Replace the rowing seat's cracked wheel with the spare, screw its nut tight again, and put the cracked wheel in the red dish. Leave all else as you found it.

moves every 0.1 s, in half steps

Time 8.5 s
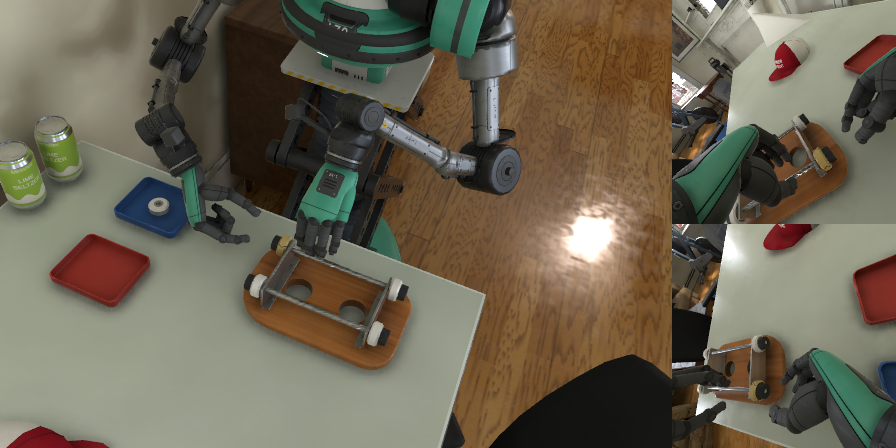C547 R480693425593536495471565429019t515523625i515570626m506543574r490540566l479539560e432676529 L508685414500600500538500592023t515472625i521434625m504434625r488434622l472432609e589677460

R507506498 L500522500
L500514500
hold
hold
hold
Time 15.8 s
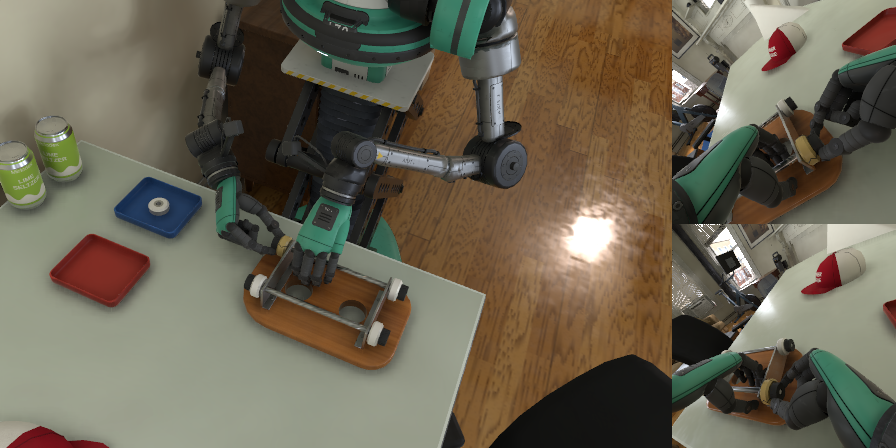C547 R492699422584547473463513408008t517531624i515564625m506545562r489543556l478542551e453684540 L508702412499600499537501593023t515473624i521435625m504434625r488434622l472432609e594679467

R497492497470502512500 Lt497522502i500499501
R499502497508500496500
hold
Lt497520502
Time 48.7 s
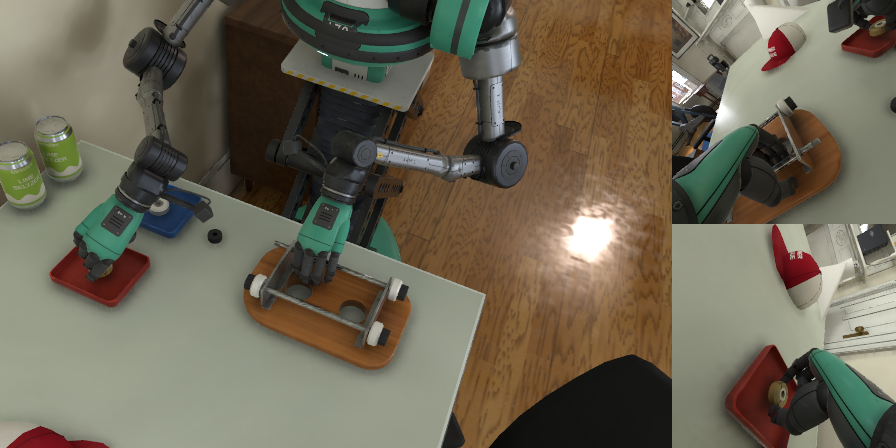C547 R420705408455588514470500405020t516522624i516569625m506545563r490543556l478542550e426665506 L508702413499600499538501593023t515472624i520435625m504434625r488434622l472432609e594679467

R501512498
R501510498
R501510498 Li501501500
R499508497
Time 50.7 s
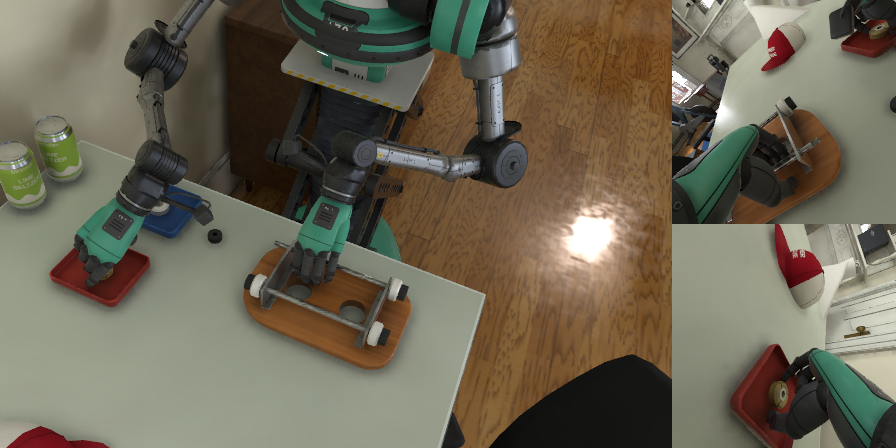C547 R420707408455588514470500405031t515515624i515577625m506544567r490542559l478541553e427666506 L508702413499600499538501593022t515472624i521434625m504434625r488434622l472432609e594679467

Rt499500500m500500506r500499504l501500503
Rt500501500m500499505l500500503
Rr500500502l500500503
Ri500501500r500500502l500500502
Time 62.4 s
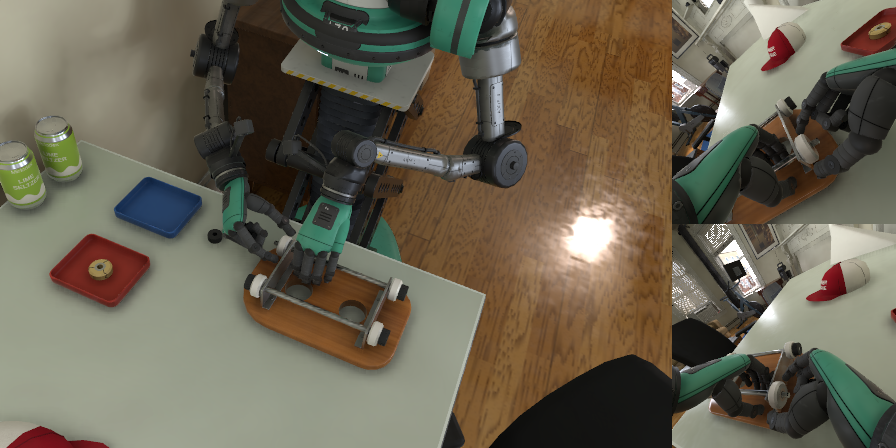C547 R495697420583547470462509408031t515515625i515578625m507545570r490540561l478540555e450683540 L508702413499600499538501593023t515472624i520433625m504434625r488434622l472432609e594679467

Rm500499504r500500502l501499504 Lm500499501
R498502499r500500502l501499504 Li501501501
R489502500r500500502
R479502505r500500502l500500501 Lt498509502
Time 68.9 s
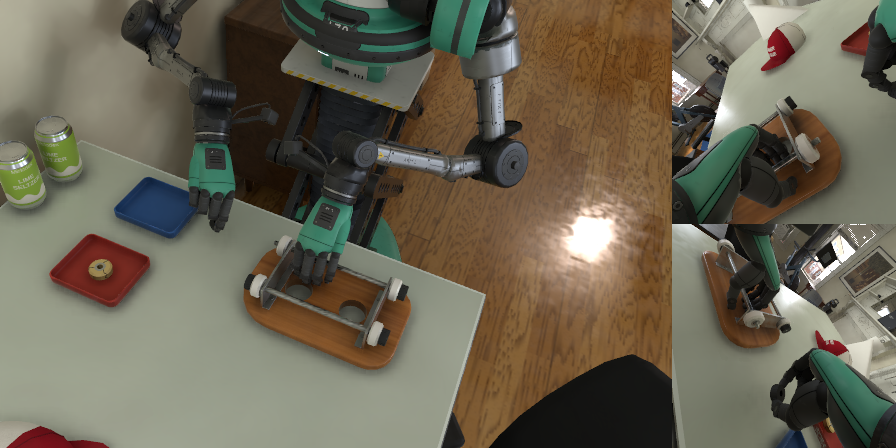C547 R465698432492598484524486404010t515530624i516564625m507545563r490541557l478541551e419665533 L508702413499600499538501593022t516472624i521435625m504435625r488434622l472432609e594678467

R505476491497520439500
R512484490499520440500 Lt499510502m500498501
R517492487499520440500
R520500486499520438500 Li499499500
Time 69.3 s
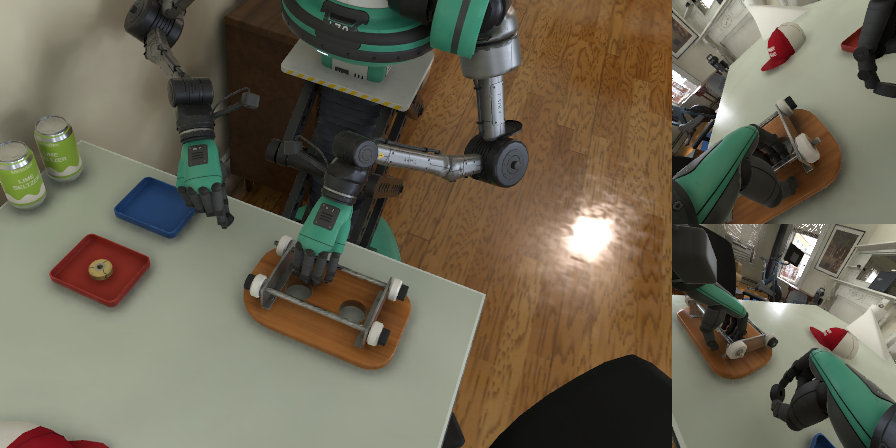C547 R468694431526595482505480402010t515530624i516564625m507545563r490543556l478542550e419665539 L508702413499600499538501593022t516472624i521435625m504434625r488434622l472432609e594678467

R520506486497520437500
R520508486497520439500 Li499499501
R522510487497520439500
R522510487499520440500
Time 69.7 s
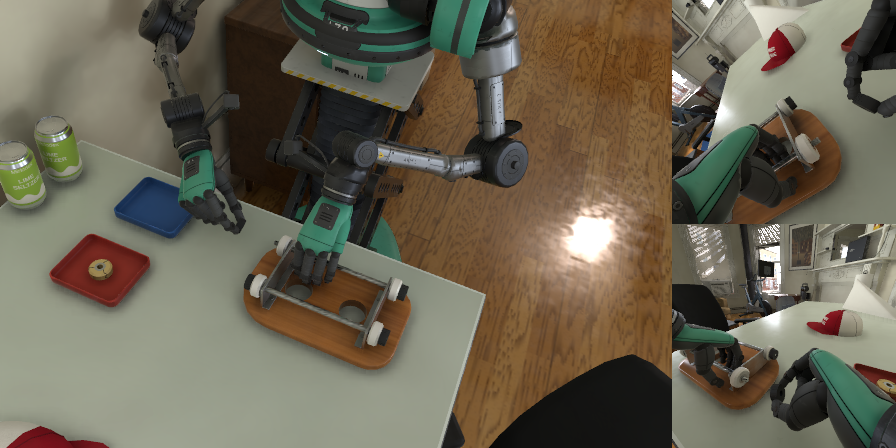C547 R475695428563572473479482404010t515530624i516564625m507545563r490543556l478542550e424669545 L508702413499600499538501593022t516472624i520435625m504434625r488434622l472432609e594678467

R524512487499520440500
R524512486499520444500 Lt499509502m499498501
R533512485499514461500
R538510482499508478500
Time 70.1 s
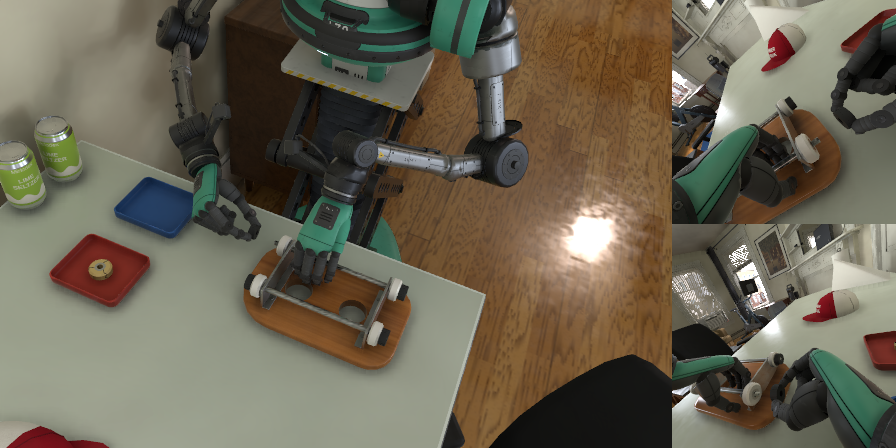C547 R482696425580548464464490407010t515530624i516564625m507545563r490543556l478542550e431674547 L508702413498600499538501593022t515471624i520435626m504434625r488434622l472432609e594678467

R537508481
R529508485 Li501498500m500499501
R516504491
hold
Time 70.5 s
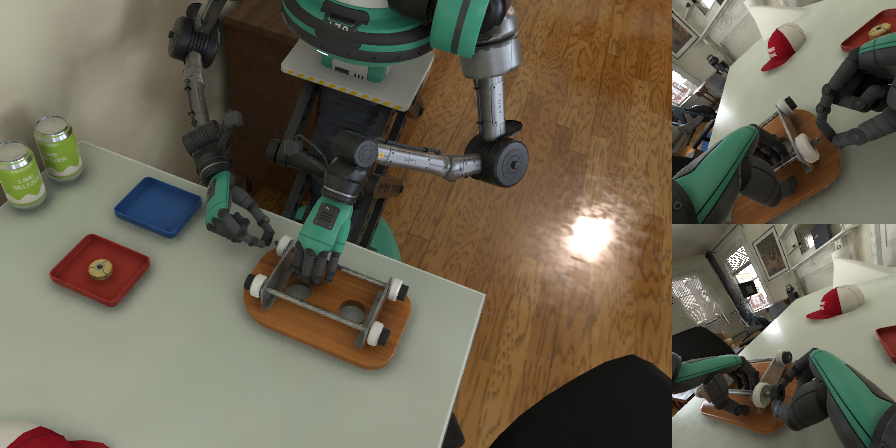C547 R487697423580547463463491408010t515530624i516564625m507545563r490543556l478542550e437678545 L508702413499600499538501593023t516471624i521434625m504434625r488434622l472432609e594678467

R499502497
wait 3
R501504496
R506506496 Lm501499501
R508508495 Lt498510502
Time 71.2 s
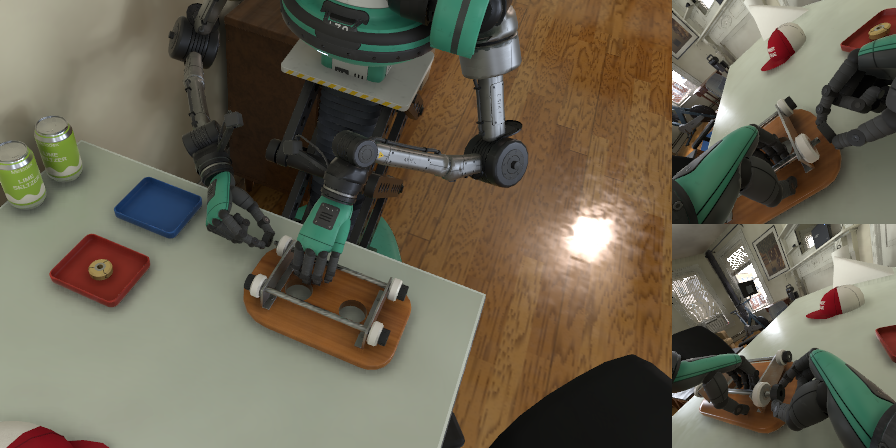C547 R487698423580547463463491408010t515530624i516564625m507545563r490543556l478542550e438678545 L508702413499600499538501593023t516471624i521434625m504434625r488434622l472432609e594678467

R508506495
R507502494 Li500499501m500500501
R506500496
R506500496
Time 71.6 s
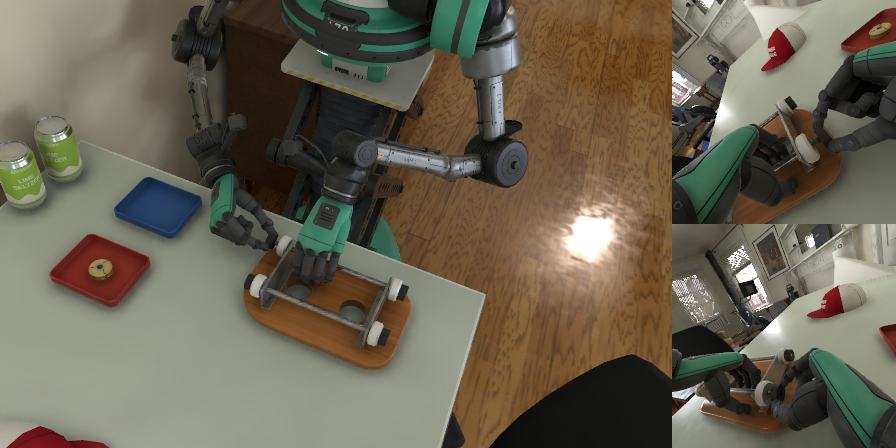C547 R489698422580547463463491408010t515530624i516564625m507545563r490543556l478542550e439679545 L508702413499600499538501593022t516472624i521434626m504434625r488434622l472432609e594678467

R506502496 L502532505i500499500
R504502495
R504502495 Lm500499501
R504502495
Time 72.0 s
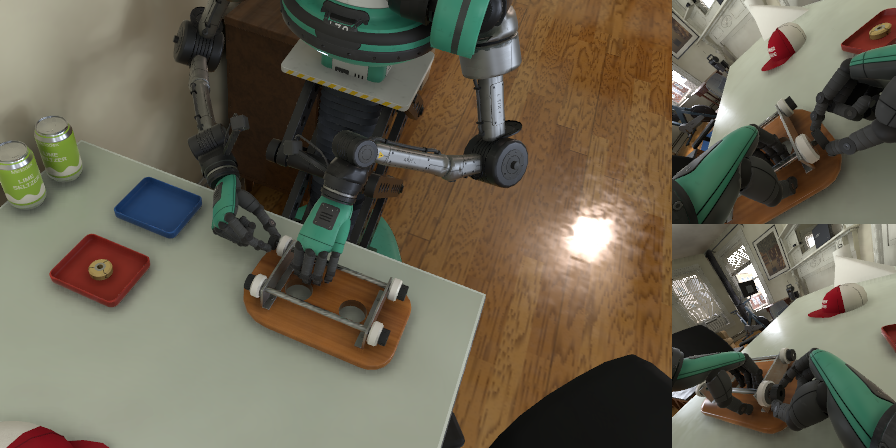C547 R490698422580547463463491408010t515530624i516564625m507545563r490543556l478542550e440679544 L508702413499600499538501593022t516472624i521434626m504434626r488434622l472432609e594678467

R504502495
R504502495
R506502496
R499502497
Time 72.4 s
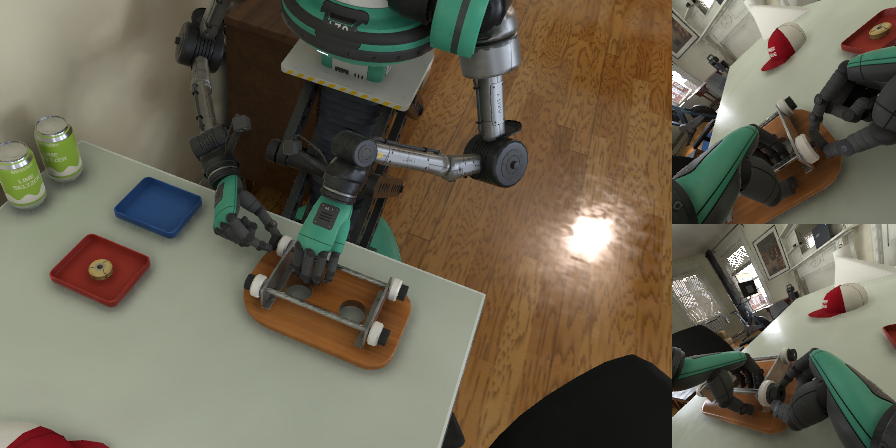C547 R490698422580547463463491408010t515529624i516564625m507545563r490543556l478542550e441680544 L508702413499600499538501593022t515472624i521434626m504434626r488434622l472432609e594678467

Lt498510502
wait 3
Li500501500
Lt498511501m500499500
R499502496510500495500
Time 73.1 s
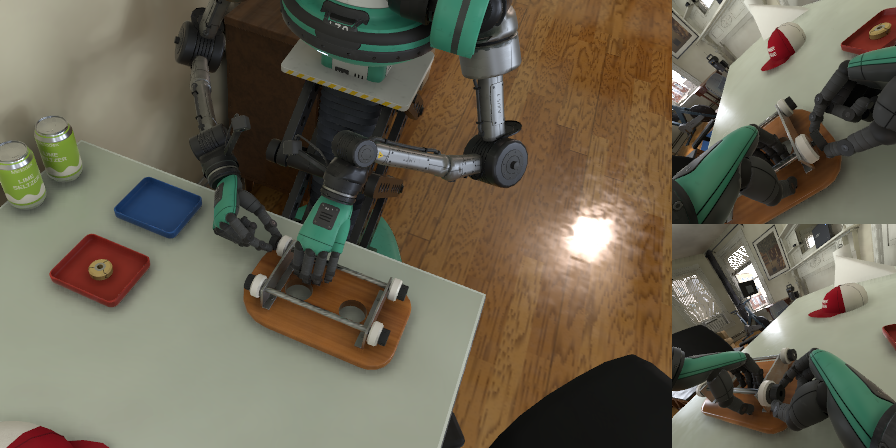C547 R490698422580547463463491408010t516530624i516564625m507545563r490543556l478542550e441679544 L508702413499600499538501593022t515472624i521434626m504434625r488434622l472432609e594678467

R499502496525500490500
R500500494533500486500
R500502494535500487500 Lm500498501
R498502495533500486500t503519494
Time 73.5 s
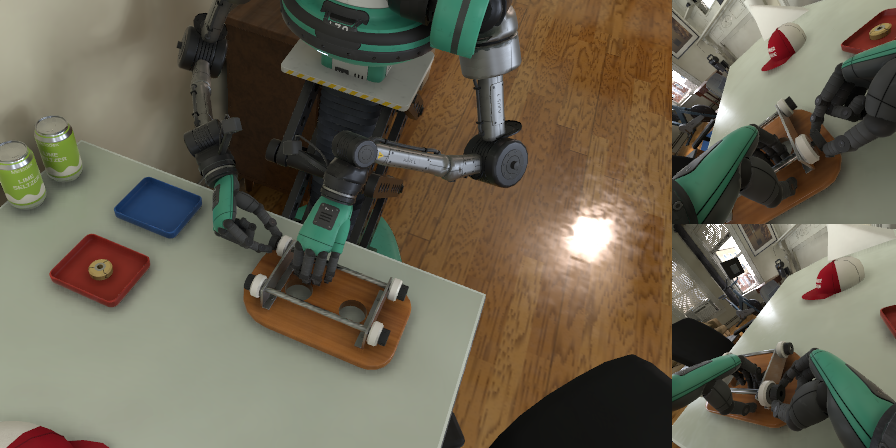C547 R490698422584546473462515408010t515529624i516564625m507545563r490543556l478542550e443681541 L508702413499600499538501593023t515472624i521435625m504435625r488434622l472432609e594678467

R500502494533500486500
R500502494535500487500
R499502496535498487500 Li500499500
R498502495525498490500 Lt499510502
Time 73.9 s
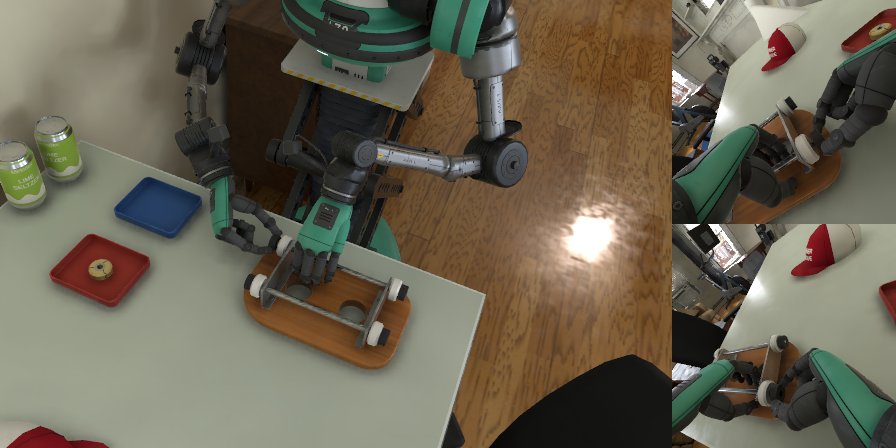C547 R490698422589543483465538414010t516529624i516564625m507545563r490543556l478542550e443681535 L508702413499600499538501593023t515472624i521434625m504434625r488434622l472432609e594678467

R496502499
R494502500
R494502500 Lt499510502
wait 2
R499502497
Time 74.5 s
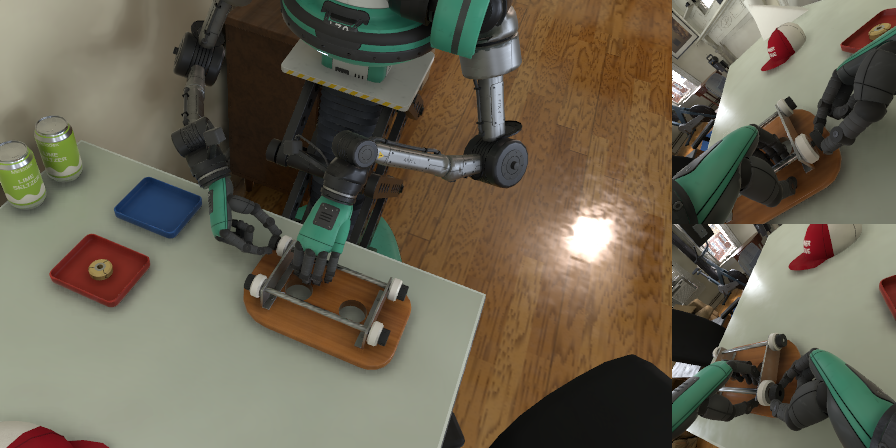C547 R490698422589543484466541415010t517529624i516564625m507545563r490543556l478542550e442681534 L508702413499600499538501593023t515472624i521434625m504434625r488434622l472432609e594678467

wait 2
Lm499498501
R499502497 Li500501500
hold
Rt500520493 Lm500498501
hold
Rt500516496i501486496
Rt500506499i500494499
Rt500499500i501500500
Ri501501500
Rt500499500i500502500
Rt500498500i500502500
Rt500497500i500503500
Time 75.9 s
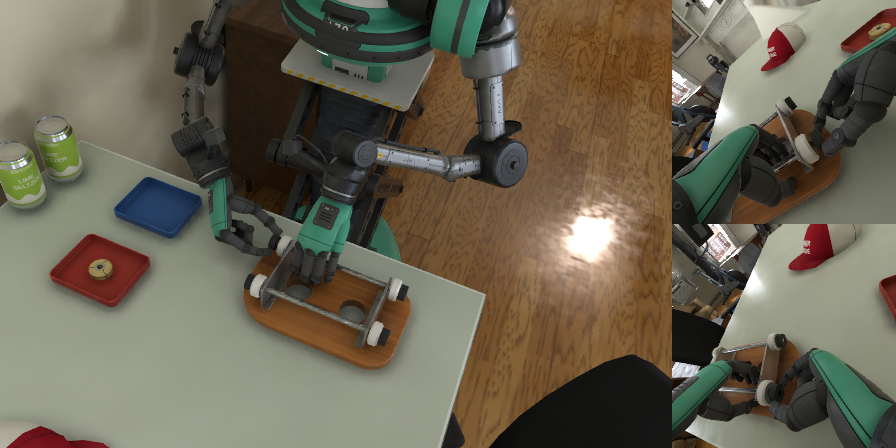C547 R490698422589543484466540415014t517527625i516566625m507545563r490543556l478542550e442681534 L508702413499600499538501593023t515472624i521434625m504434625r488434622l472432609e594678467

Ri500501500
Rt499498500i499501500m500499504r500499502l500499501
Ri499501500m500500506r500498506l501498505 Lm501498501
R499500496t499499500i500502500m499500506r500499504l500498504
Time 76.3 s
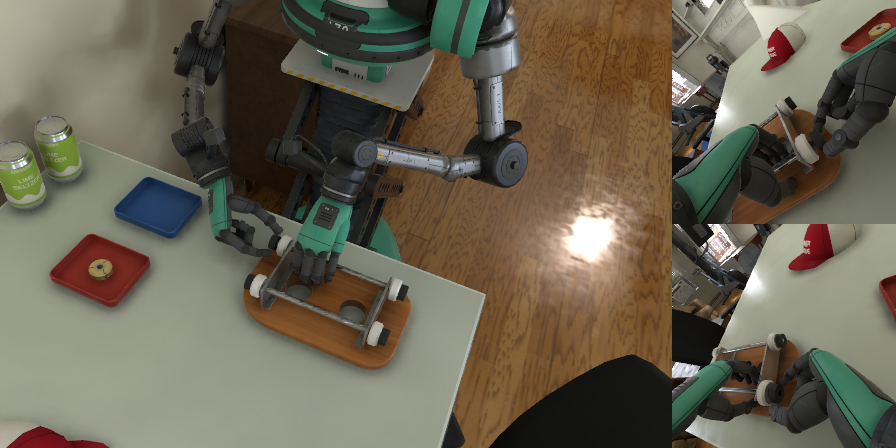C547 R490698422589543484466540415017t516524624i515568625m507544567r490542558l478541552e442681534 L508702413499600499538501593023t515472624i521434625m504434625r488434622l472432609e594678467

R496492482487502506500i500502500m499500506l501499505
R492482465472502511500m500499504r500498504l501499504
R492476465462502516500m500499503l501499504 Lm500498501
R493474478462502516500m500500502l500500502
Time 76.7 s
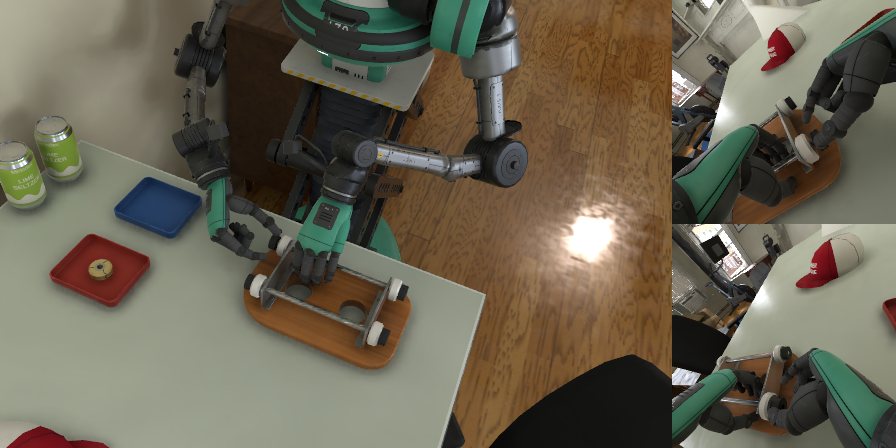C547 R489696418587545479464528411023t515519625i515571625m506543572r490540563l479539558e443681533 L508702413499600499538501593023t515471624i521434625m505434625r488434622l472432609e594678467

R513484528472500513500t500505499r500500502l500500501
R533496574483500506500r500501501
R527512565r500501501 Lm499498501
R510524521496500501500t499500500
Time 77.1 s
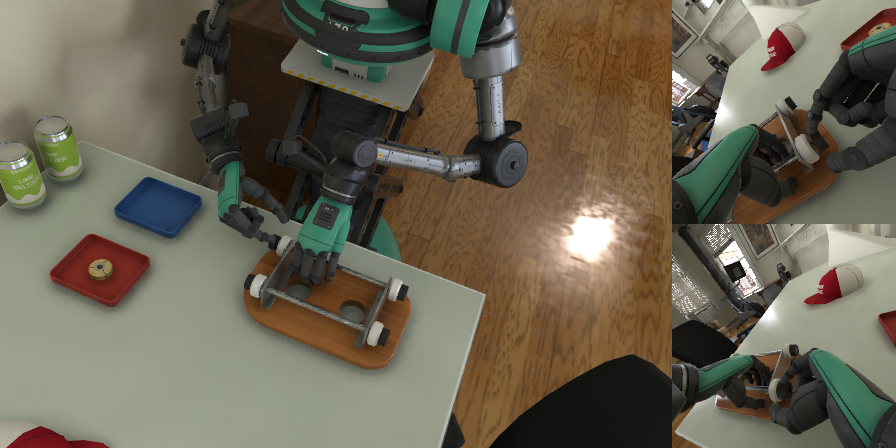C547 R492693426583547469461508408020t516524624i516574626m506544574r490540565l479539559e444681545 L508702413499600499538501593022t515471624i521434625m504434625r488434622l472432609e594678467

R498536493500500500500r500500501
R500544494i499495499
R506546507i498493499
R505540508i498489499
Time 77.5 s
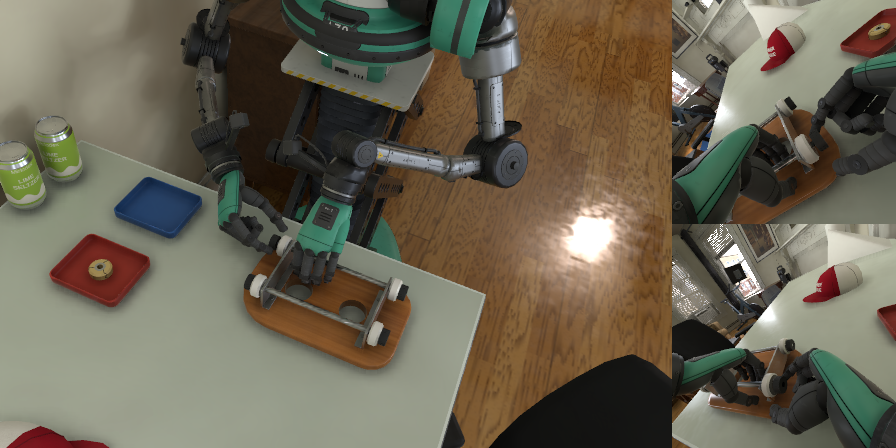C547 R492698425583547469461507408022t515524624i515578626m506544574r490540566l479539559e444681546 L508702413499600500538501593022t515472624i521435625m504434625r488434622l472432609e594678467

R490524469i500488499 L505530504t500510502i500499500
R471510423i501490499
R472492430i500498500 Lm500499501
R490480475i500503500
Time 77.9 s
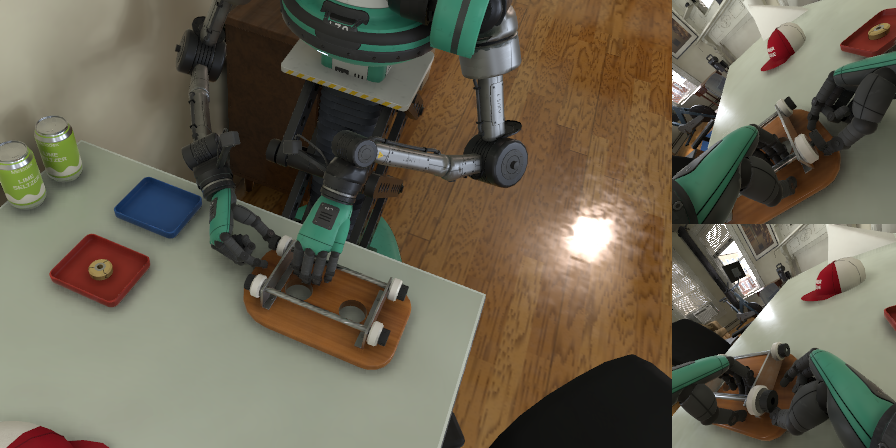C547 R489702417583547470462508408021t512519624i515567625m506543574r490540566l479539559e442681537 L508702413499600500538501593022t515471624i521434625m504434625r488434622l472432609e594678467

R499466502t503504500
R500460500t507506500 Lt500510501
R493458489t511508500
R492462486t512513499
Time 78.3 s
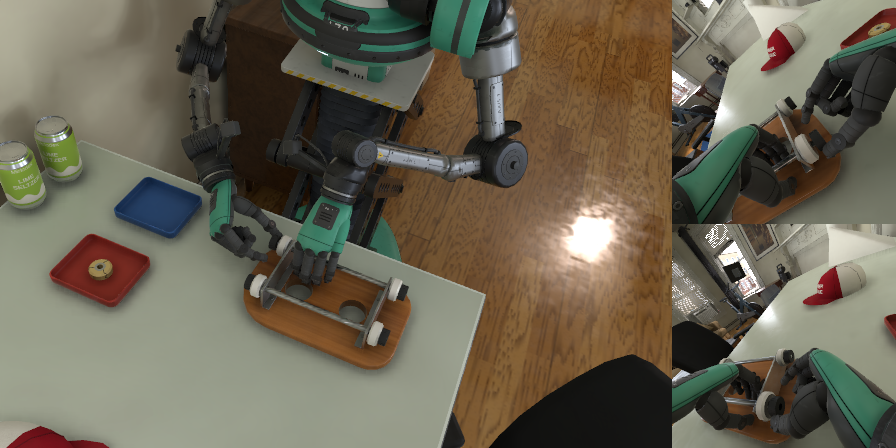C547 R489696417583547470462508408030t510512625i515570625m506544574r490540566l479539559e443681537 L508702413499600499538501593023t515472624i521434625m504434625r488434622l472432609e594678467

R508476524t510518498
R530496570 L504532506
R527512565t498500500 L504532506
R510522521t496495501 Lt500509502
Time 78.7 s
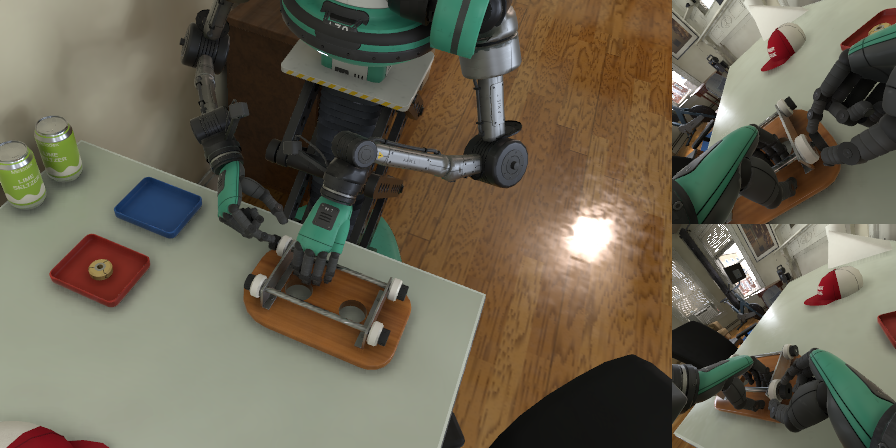C547 R492693426583547469461508408015t519528623i515573625m506544574r490540566l479539559e444680546 L508702413499600499538501593023t515472624i521434625m504434625r488434622l472432609e594678467

R500536494t496495501i500497500 Lm500498501
R502546494i499496500 Lt500509502
R506548507i499494499
R507540509i499490499
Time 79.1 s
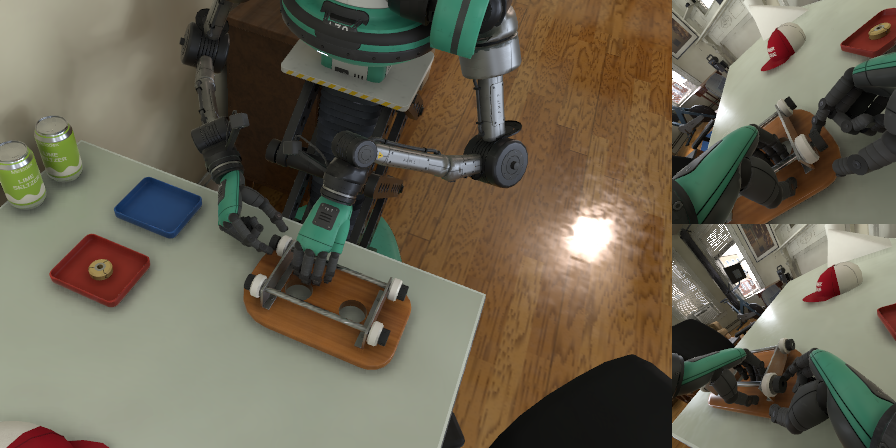C547 R492700426583547469461508408022t515523624i514578626m506544574r490540566l479539559e444680546 L508702413499600499538501593023t515472624i521435625m504435625r488434622l472432609e594678467

R490524469i501488499 Li500499501
R471508423i501490499 L504530506
R472490430i501498500
R488480474i500503500
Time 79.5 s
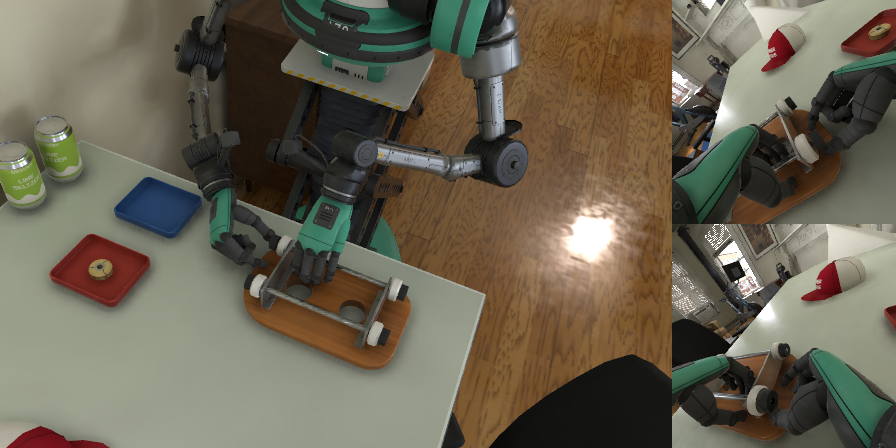C547 R489702417583547470462508408022t512518625i515566625m506544574r490540566l479539559e442681537 L508702413498600499538502593023t515472624i521435625m504434625r488434622l472432609e594679467

R500466500 L504532506t500508502
R500460500t506507500
R495458490t510509499 Lm500498501
R492464486t511514499
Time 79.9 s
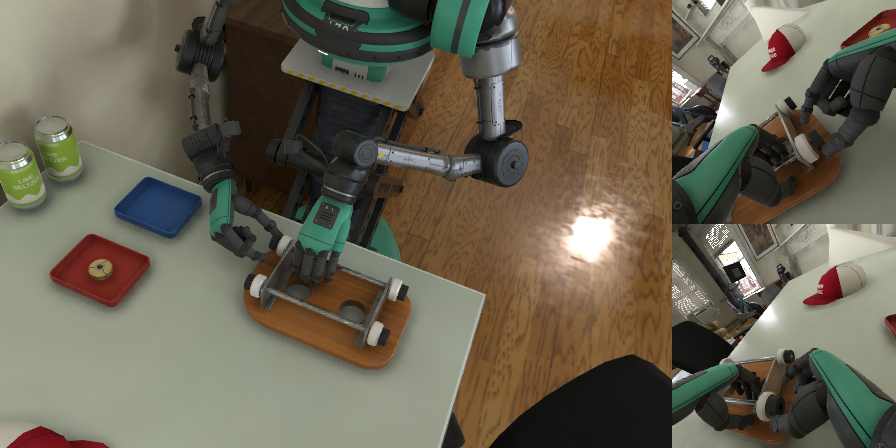C547 R489696417583547470462508408030t511512625i515570625m506544574r490540566l479539559e442681537 L508702413498600499538502593023t515471624i521434626m504433625r488434622l472432609e594678467

R508478524t509518498 L503532503t500509502m500499501
R528496570
R527512565t498500500
R511522521t496495501
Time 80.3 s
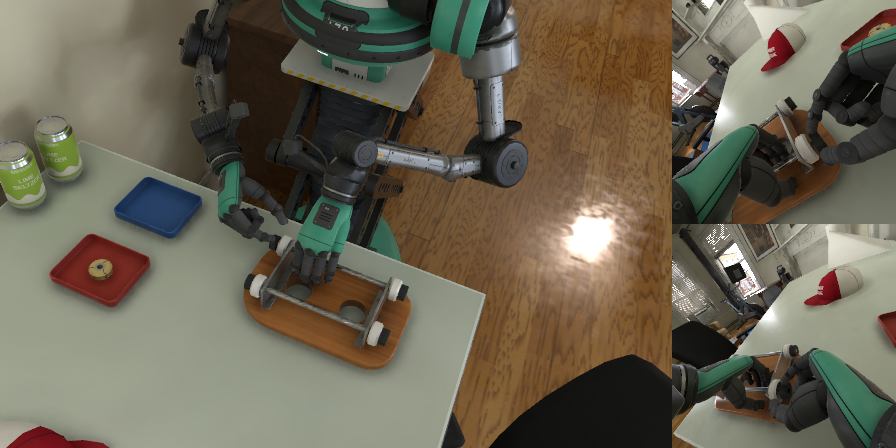C547 R492693426583547469461508408015t519528623i516573626m506544574r490540566l479539559e444680545 L508702413499600499538501593022t515471624i521434626m504434625r488434622l472432609e594678467

R500536494 Lt500509502
R502546494
R506546507i498494499 Li500499500m500499501
R505538508i499490499
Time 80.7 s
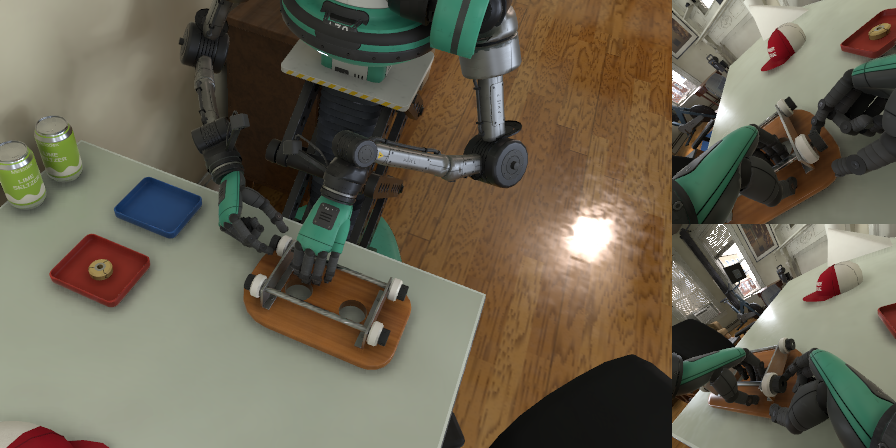C547 R492700425583547469461508408022t515524624i515577626m506544574r490540566l479539559e443680545 L508702413499600499538501593022t515472624i521435626m504434625r488434622l472432609e594678467

R490522469i500489499 L505530504
R471510423i501490499
R472490430i500498500 L503530503
R490480475i500502500
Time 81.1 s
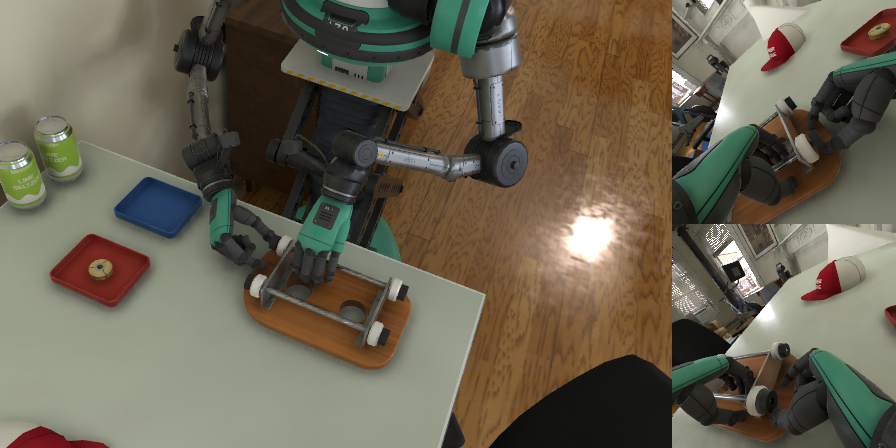C547 R489702417583547470462508408021t512519625i515567625m506544574r490540566l479539559e441680536 L508702413499600499538501593023t515471624i521434626m504434626r488434622l472432609e594678467

R501466503i500504501 Lt500510502
R500460500t507506500
R495458490t510508500
R492460486t512513500 Lt500510501i500500499
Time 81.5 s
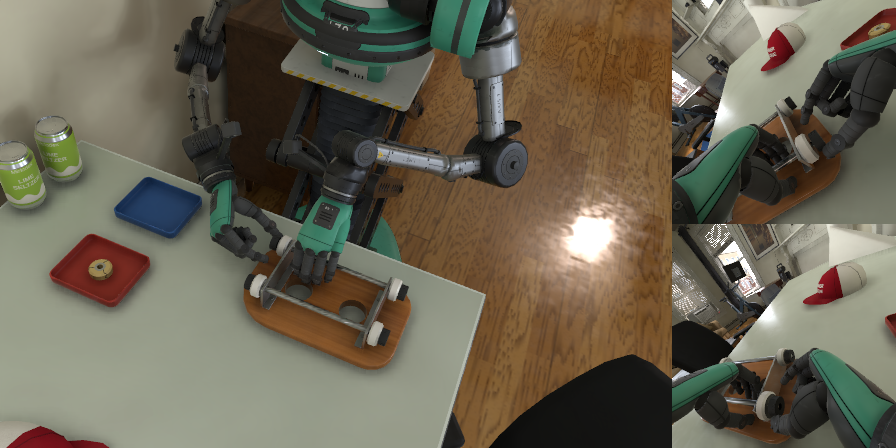C547 R489696417583547470462508408030t509512625i515571626m506544574r490540566l479539559e442681537 L508702413499600499538501593022t515471625i521434626m504434626r488434622l472432609e594678467

R508476524t511518499
R530496570t505514498 L503532503t500511501i500501500m500499500
R528512563t498500500 L504532506
R510520521t496495500 Lt500509502
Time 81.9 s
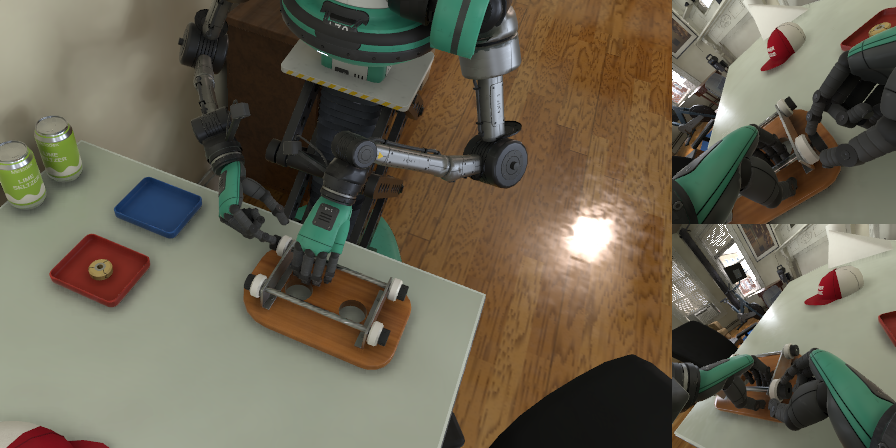C547 R493693426583547469461508408015t519529624i515574626m506544574r490540566l479539559e443680545 L508702412499600499538501593023t515472624i521434625m504434625r488434622l472432609e594678467

R500536494i500496499 L504530506
R499546496t498497500i499495499 Lm499499501
R504548506i499493499 L503532503
R505538508i499489498 Lt500509502
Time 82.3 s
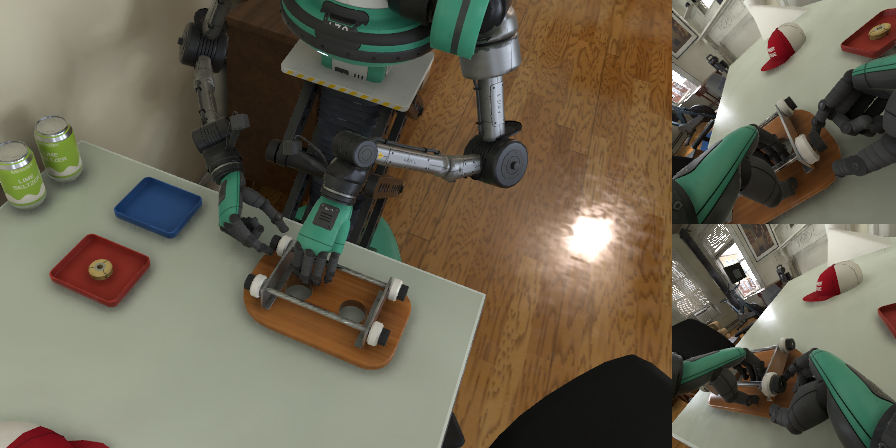C547 R492699425583547469461508408022t516524624i515578626m506544574r490540566l479539559e443680545 L508702413499600499538501593023t515472624i521434625m504434625r488434622l472432609e594678467

R490522469i500489498 L504532506
R472508424i500491498 L504530506
R472490430i500499500 Lm500499501
R490480475i500503501
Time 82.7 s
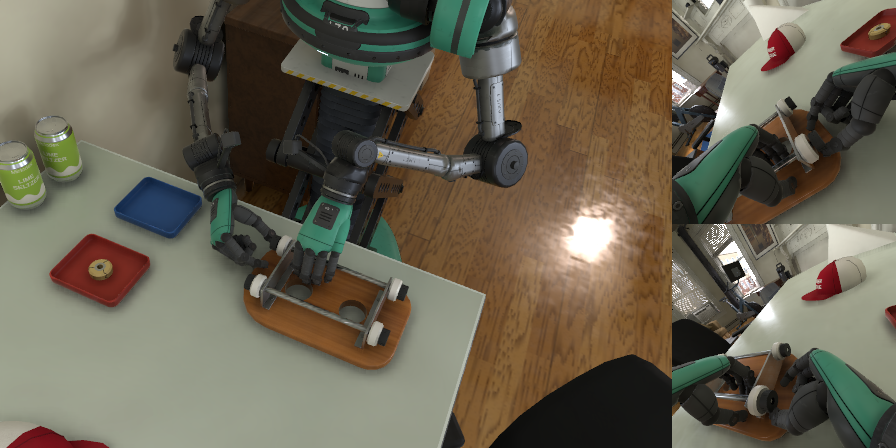C547 R489702417583547470462508408022t512518625i515567624m506544574r490540566l479539559e441680536 L508702413499600499538501593023t515472624i521435625m503434625r488434622l472432609e594679467

R499466502t503506500 L504532506
R500460500t506508500 Lm501499501
R495458490t509510499
R492462486t511514499
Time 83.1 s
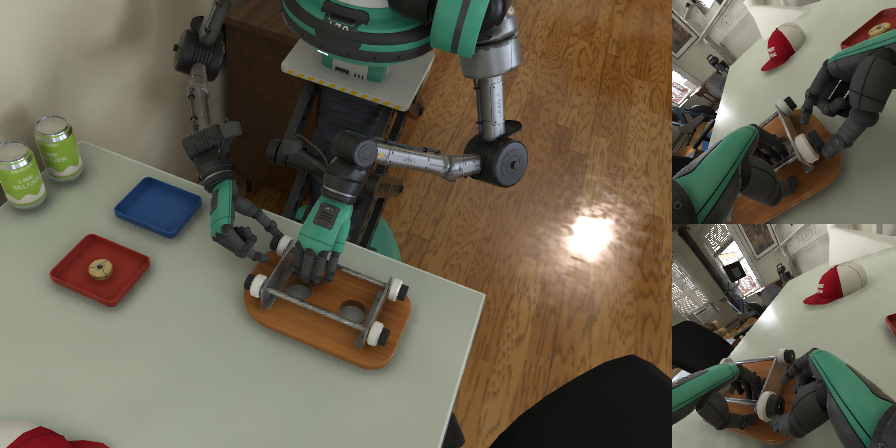C547 R490696417583547470462508408030t510512625i515570625m506544574r490540566l479539559e441680537 L508702413499600499538501593022t516471624i521435625m504433625r488434622l472432609e594678467

R508476524t510518498
R530496570t505514498
R528512563t499500500
R510522521t496495501 L502530505t499509501i500499500m500499500
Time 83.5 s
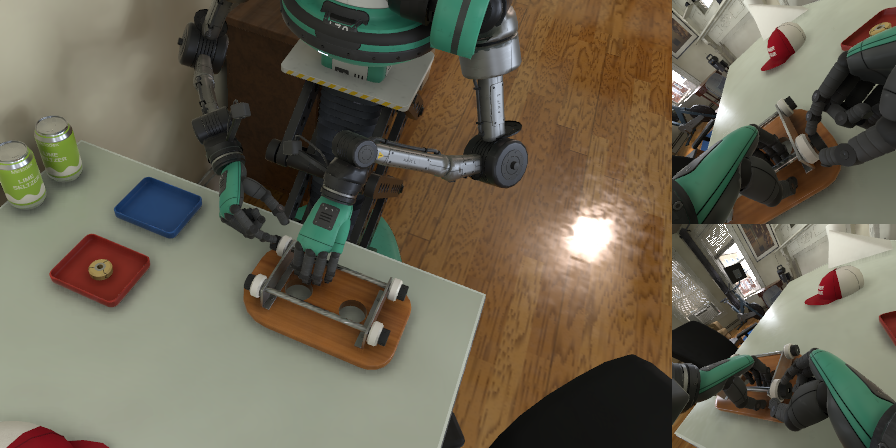C547 R493693426583547469461508408014t519530623i515573626m506544574r490540566l479539559e443680545 L508702413499600499538501593022t516471624i521435625m504434625r488434622l472432609e594678467

R498536493t496494501
R499546496i499496500
R504546506t499498500i499493499 L502530505m500500501
R508538514i499489499
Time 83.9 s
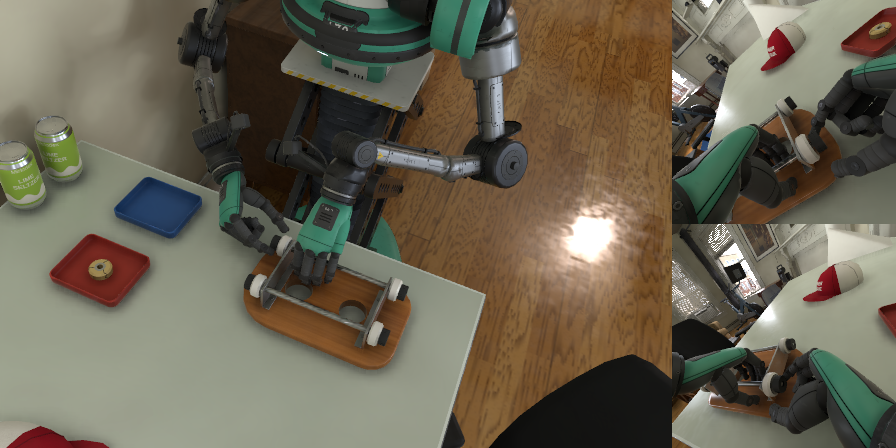C547 R492699425583547469461507408022t516524624i515578626m506544574r490540566l479539559e442680545 L508702412499600500538501593023t516472624i521435625m504434625r488434622l472432609e594679467

R507524511i500489499 L504530506i500498501
Ri501490499
Ri501494499
Lt499508502i500497501
hold
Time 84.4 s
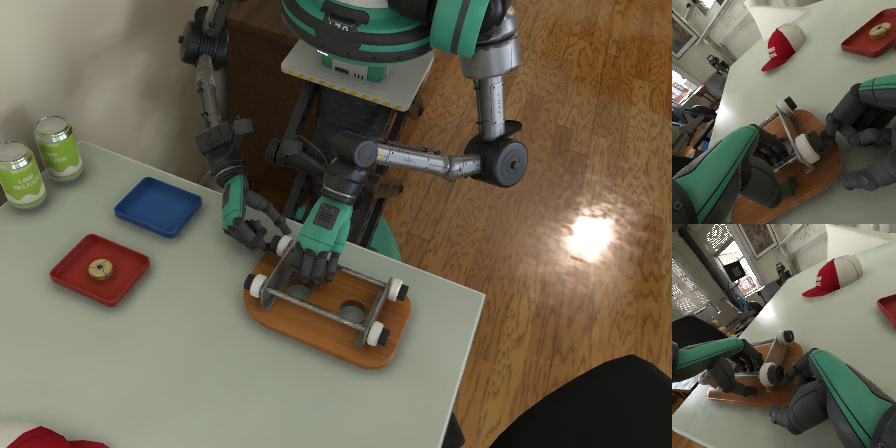C547 R493702427583547469461508408017t515523624i515567625m506544574r490540566l479539559e443680546 L508702413499600499538501593022t516472624i521435625m504434625r488434622l472432609e594678467

Ri501499499 Lm499499501
hold
R492500476i501500500
R475500433i500501500 Lm500500501
R470494419i500502501
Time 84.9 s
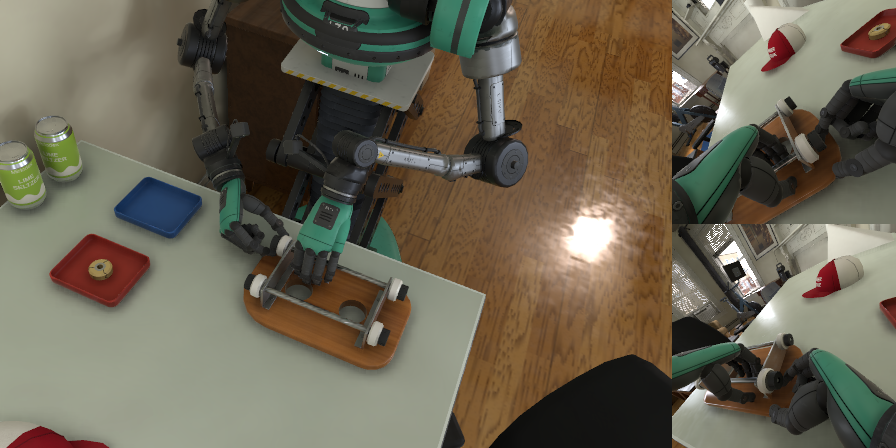C547 R493702424583547469462508408017t515523624i516567624m506544574r490540566l479539559e442680541 L508702413499600499538502593022t515471624i521435625m504434625r488434622l472432609e594678467

R483486453i499502501 Lt499509502i501497500
R496474492i499502501
R499464502t505507500
R498460495t508508500i500501500
